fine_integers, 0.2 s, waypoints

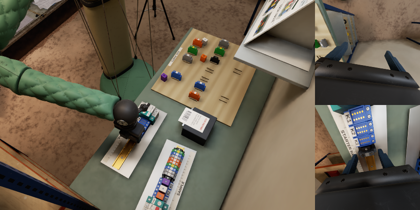R 732 -459 61, 0 0 -100, 94 33 0, 60. L 499 547 253, 0 0 -100, 0 100 0, 110. Base. Camera 1075 -625 953, -37 34 -86, 67 74 0
73177,-45905,6147,18167,25566,-27,5972,49877,54725,25331,71,-31385,45,11000,0,0,0

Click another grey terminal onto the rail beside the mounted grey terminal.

72680,-44218,10276,18234,25623,12,5972,49833,54701,25354,66,-31401,40,11000,1,-4,-5
